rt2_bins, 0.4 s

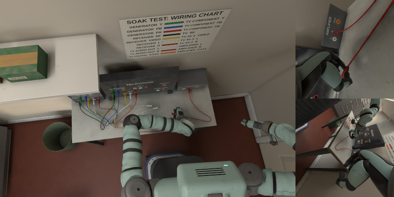R 344 -405 124, 39 -12 -91, 29 96 0, 8, tips 15 24 90, 15 54 92, 5 36 62. L 447 -19 30, 11 39 -92, -95 30 1, 2, tips 15 -29 90, 16 -49 91, 6 -37 54. Base. Camera 224 171 1218, 28 -3 -96, -11 -99 0

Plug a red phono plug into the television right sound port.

0 128 128 128 128 128 128 229 128 128 128 128 128 128 128 128 128 141 135 138 129 128 94 255 128 128 128 128 128 128 128 128 128 128 128 128
